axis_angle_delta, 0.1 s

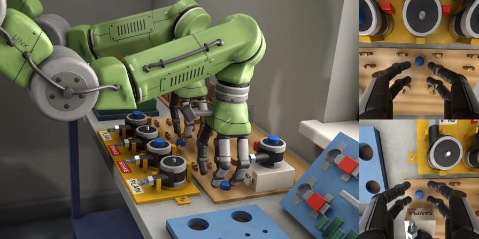R 432 -178 33, -7 0 -100, 1 100 0, 34, tips 18 -25 147, 18 25 147, -18 25 147, -18 -25 147. L 458 33 31, 7 0 -100, 1 100 0, 34, tips 18 25 147, 18 -25 147, -18 -25 147, -18 25 147. Base. Camera 60 -878 442, 35 86 -36, 93 -36 5

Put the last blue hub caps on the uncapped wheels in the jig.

right position: 0.0 -0.1 -0.9; gripper: 3.1; thumb: 0.0 0.3 0.0; index: 0.0 -0.3 0.0; middle: 0.0 -0.3 0.0; ring: 0.0 0.3 0.0
left position: 0.0 -0.1 -0.7; gripper: 3.1; thumb: 0.0 -0.3 0.0; index: 0.0 0.3 0.0; middle: 0.0 0.3 0.0; ring: 0.0 -0.4 0.0
